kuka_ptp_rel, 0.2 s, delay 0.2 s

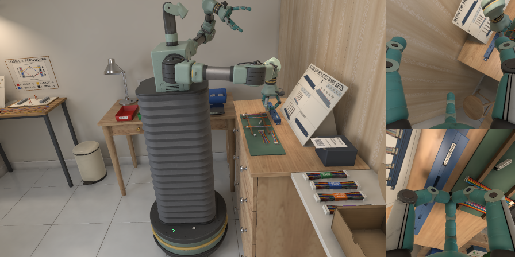R joints 87 15 -96 84 -125 103 39, 527 -43 995, -2 -3 -100, -100 3 1, 5, tips 0 -10 133, 10 6 133, -9 6 133. L joints 103 65 -37 130 -119 109 -98, 408 248 1430, 77 -40 -49, -56 -79 -25, 142, tips 0 82 147, 71 -41 147, -71 -41 147. Torso joints 467. Base. Camera 228 -1411 1588, -9 89 -45, 99 5 -9

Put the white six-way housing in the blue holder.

R: PTP_REL {A1 1.05, A2 -2.24, A3 -1.82, A4 -2.15, A5 2.59, A6 -2.01, A7 -16.10}
R: GRIP(0.0)
